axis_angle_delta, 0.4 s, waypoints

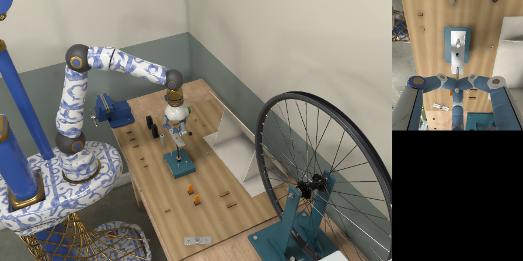R 463 -126 234, 1 1 -100, 88 -47 0, 0, tips 0 -8 132, 7 4 132, -7 5 133. Base. Camera 127 -1099 1140, 29 69 -66, 90 -42 -4

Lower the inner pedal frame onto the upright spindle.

position: -0.2 0.0 -0.7; rotation: -0.41 0.51 0.76 0.2; gripper: 0.0; thumb: 0.0 1.1 -0.8; index: -1.3 -0.7 -1.2; middle: 1.6 -1.0 -1.5
base: 0.0 0.0 0.0
